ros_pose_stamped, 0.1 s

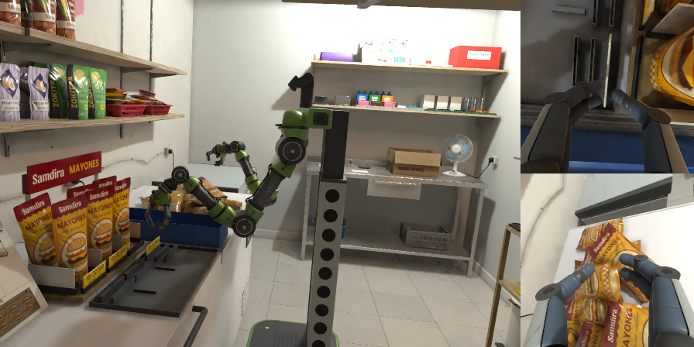R 588 -525 1104, 49 -60 -63, -87 -26 -43, 34, tips 0 -26 146, 12 25 146, -12 25 146. L 601 387 952, 0 35 -94, 100 0 0, 13, tips 0 16 145, 12 -15 146, -12 -14 146. Base. Camera 14 1954 1477, 11 -98 -17, -99 -12 6
right_pose: {position: {x: 0.5877, y: -0.5250, z: 1.1037}, orientation: {x: 0.669, y: -0.606, z: 0.425, w: 0.067}}
right_gripper: {position: 0.0345}
right_thumb: {thumb_x: 0.0000, thumb_y: -0.0263, thumb_z: 0.1457}
right_index: {index_x: 0.0115, index_y: 0.0251, index_z: 0.1462}
right_middle: {middle_x: -0.0115, middle_y: 0.0254, middle_z: 0.1464}
left_pose: {position: {x: 0.6011, y: 0.3871, z: 0.9521}, orientation: {x: -0.697, y: -0.695, z: -0.124, w: 0.127}}
left_gripper: {position: 0.0132}
left_thumb: {thumb_x: 0.0000, thumb_y: 0.0158, thumb_z: 0.1450}
left_index: {index_x: 0.0115, index_y: -0.0148, index_z: 0.1463}
left_middle: {middle_x: -0.0115, middle_y: -0.0143, middle_z: 0.1461}
base: {forward: 0.0000, left: 0.0000, turn_left: 0.000}

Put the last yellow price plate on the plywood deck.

right_pose: {position: {x: 0.5877, y: -0.5251, z: 1.1036}, orientation: {x: 0.669, y: -0.606, z: 0.425, w: 0.067}}
right_gripper: {position: 0.0343}
right_thumb: {thumb_x: 0.0000, thumb_y: -0.0271, thumb_z: 0.1450}
right_index: {index_x: 0.0115, index_y: 0.0249, index_z: 0.1462}
right_middle: {middle_x: -0.0115, middle_y: 0.0258, middle_z: 0.1463}
left_pose: {position: {x: 0.5997, y: 0.3681, z: 0.9287}, orientation: {x: -0.696, y: -0.696, z: -0.123, w: 0.127}}
left_gripper: {position: 0.0135}
left_thumb: {thumb_x: 0.0000, thumb_y: 0.0159, thumb_z: 0.1449}
left_index: {index_x: 0.0115, index_y: -0.0144, index_z: 0.1463}
left_middle: {middle_x: -0.0115, middle_y: -0.0144, middle_z: 0.1460}
base: {forward: 0.0000, left: -0.0001, turn_left: 0.000}
